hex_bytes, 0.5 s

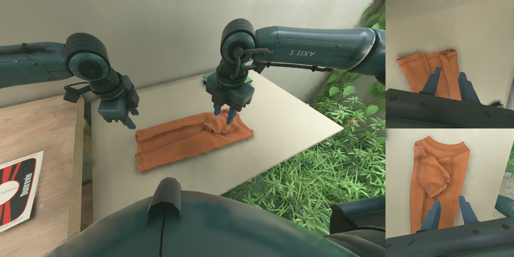R 93 304 327, 4 99 10, 68 4 -73, 38. L -182 312 321, 1 97 26, 1 -26 97, 38. Base. Head -8 48. Camera 428, 0 74 67, 100 0 0

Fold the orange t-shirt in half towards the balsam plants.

5FD79A7D282195A4CBA018878CB87B855836B7698C800800800800800
